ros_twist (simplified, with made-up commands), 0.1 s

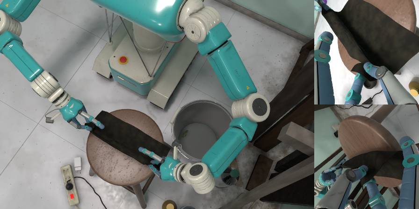R 563 89 523, 12 72 -68, -98 -4 -21, 0, tips 0 -6 125, 75 0 122, 0 3 126, -75 0 122. L 563 350 516, 8 -72 -69, -98 8 -20, 0, tips 0 2 124, 76 0 122, 0 -6 128, -76 0 122. Camera 683 437 1586, -28 -16 -95, -50 86 0

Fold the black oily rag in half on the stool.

right_twist: {linear: {x: -0.083, y: 0.002, z: -0.022}, angular: {x: 0.08, y: -0.78, z: 0.78}}
right_gripper: {position: 0.000}
right_thumb: {thumb_x: 0.000, thumb_y: 0.000, thumb_z: 0.000}
right_index: {index_x: 0.000, index_y: 0.000, index_z: 0.000}
right_middle: {middle_x: 0.000, middle_y: 0.000, middle_z: 0.000}
right_ring: {ring_x: 0.000, ring_y: 0.000, ring_z: 0.000}
left_twist: {linear: {x: -0.075, y: 0.000, z: -0.025}, angular: {x: -0.11, y: -0.80, z: -0.68}}
left_gripper: {position: 0.000}
left_thumb: {thumb_x: 0.000, thumb_y: 0.000, thumb_z: 0.000}
left_index: {index_x: 0.000, index_y: 0.000, index_z: 0.000}
left_middle: {middle_x: 0.000, middle_y: 0.000, middle_z: 0.000}
left_ring: {ring_x: 0.000, ring_y: 0.000, ring_z: 0.000}
